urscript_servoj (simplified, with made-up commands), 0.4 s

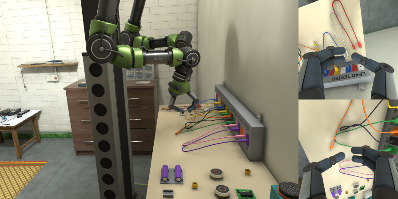R joints -26 -23 111 8 -111 17, 274 -120 896, 26 6 -96, 95 17 27, 13, tips 0 -15 130, 12 14 131, -12 15 131. L joints -21 -31 125 -40 -98 -86, 265 224 962, 0 0 -100, 23 97 0, 13, tips 0 15 129, 12 -14 131, -12 -15 131. Torso joints 801. Base. Camera 321 -1067 1225, -21 94 -27, 98 20 -5
right: servoj([-0.4514, -0.4093, 1.9312, 0.1354, -1.9286, 0.2927])
right: rq_move(229)
right: set_thumb([0.000, -0.015, 0.130])
right: set_index([0.012, 0.014, 0.131])
right: set_middle([-0.012, 0.015, 0.131])
left: servoj([-0.3700, -0.5470, 2.1749, -0.6974, -1.7035, -1.5056])
left: rq_move(229)
left: set_thumb([0.000, 0.015, 0.129])
left: set_index([0.012, -0.014, 0.131])
left: set_middle([-0.012, -0.015, 0.131])
set_torso([0.801])
set_base([0.000, 0.000, 0.0000])

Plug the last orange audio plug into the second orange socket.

right: servoj([-0.3140, -0.3963, 1.8149, 0.3855, -1.9176, 0.6792])
left: set_index([0.012, -0.015, 0.130])
set_base([0.000, 0.000, -0.0001])
